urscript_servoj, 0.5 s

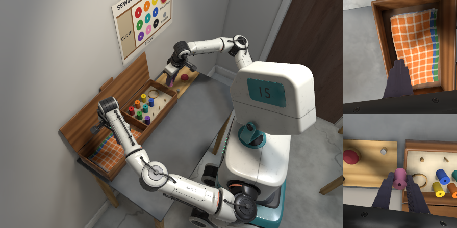R joints 116 57 -98 101 -87 94 -118, 504 -323 136, 24 -9 -97, 34 94 0, 27. L joints 104 8 -89 45 99 -102 -65, 591 95 131, 0 0 -100, 97 -24 0, 0. Torso joints 204. Base. Camera 200 529 1107, 19 -55 -81, -94 -34 1
servoj([2.0184, 0.9964, -1.7131, 1.7563, -1.5207, 1.6432, -2.0548]) # right
rq_move(201) # right
servoj([1.8230, 0.1314, -1.5605, 0.7885, 1.7203, -1.7784, -1.1353]) # left
rq_move(255) # left
set_torso([0.204])
set_base([0.000, 0.000, 0.0000])

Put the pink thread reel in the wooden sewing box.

servoj([2.0000, 0.7552, -1.7053, 1.7164, -1.4850, 1.6010, -1.9141]) # right
rq_move(206) # right
servoj([1.8223, 0.1326, -1.5602, 0.7910, 1.7205, -1.7774, -1.1339]) # left
set_base([0.000, 0.000, 0.0002])
